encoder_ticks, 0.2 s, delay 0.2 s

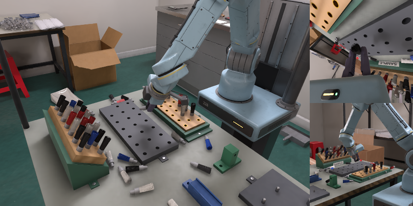R joints -23 33 -17 114 -40 47 43, 519 -5 885, 3 -45 -89, 42 82 -39, 13. Torso joints 466. Base. Camera 879 525 1307, -49 -69 -53, -83 56 3
1789,2421,1857,3342,1596,2582,2534,13,466,0,0,2048

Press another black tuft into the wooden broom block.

1804,2430,1904,3326,1565,2687,2342,0,466,0,0,2048
